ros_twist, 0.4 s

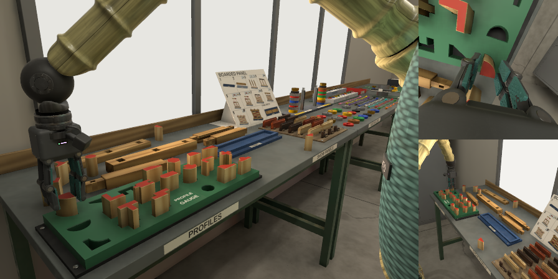R 785 140 68, 1 0 -100, 34 94 0, 40. Base. Camera 300 518 354, 37 -88 -29, -92 -39 1

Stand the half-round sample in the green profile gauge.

twist: {linear: {x: 0.040, y: -0.149, z: 0.093}, angular: {x: 0.00, y: 0.01, z: -0.01}}
gripper: {position: 0.040}
cmd_vel: {linear: {x: 0.000, y: 0.000}, angular: {z: -0.002}}
